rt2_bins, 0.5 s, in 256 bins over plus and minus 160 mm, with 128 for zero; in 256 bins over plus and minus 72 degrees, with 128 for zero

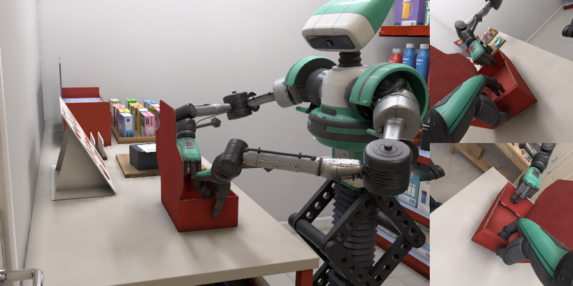R 466 -125 934, 1 -4 -100, 8 100 -4, 4, tips 15 36 123, 24 55 124, 8 56 123, -11 43 56, -22 42 51. L 472 102 936, 12 -19 -97, 3 98 -19, 43, tips 16 -21 124, 24 -78 126, 6 -79 126, -10 -40 66, -21 -39 60. Base. Camera 840 1270 1379, -29 -93 -22, -95 30 1

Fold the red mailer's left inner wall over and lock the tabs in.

0 128 128 128 128 128 128 255 128 128 128 128 128 128 128 128 128 128 128 128 128 128 128 127 131 122 139 109 129 172 128 125 127 128 131 127 128 133 127 128 128 126 127 128 127 128 128 128
